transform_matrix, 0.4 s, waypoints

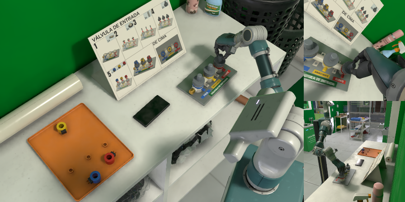R 296 -692 1006, 3 -2 -100, 92 -38 4, 6, tips 13 32 124, 16 61 126, 7 45 69, -10 42 62, -22 41 56. Base. Camera 147 392 2127, 23 -54 -81, -91 -41 1
matrix: 0.384 0.923 0.034 0.296 0.923 -0.383 -0.021 -0.692 -0.006 0.040 -0.999 1.006; gripper: 0.006; thumb: 0.013 0.032 0.124; index: 0.016 0.061 0.126; middle: 0.007 0.045 0.069; ring: -0.010 0.042 0.062; little: -0.022 0.041 0.056
base: 0.000 0.000 0.000

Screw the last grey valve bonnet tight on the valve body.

matrix: 0.385 0.922 0.034 0.296 0.923 -0.384 -0.021 -0.692 -0.006 0.040 -0.999 1.007; gripper: 0.013; thumb: 0.017 0.027 0.125; index: 0.015 0.066 0.126; little: -0.021 0.041 0.055
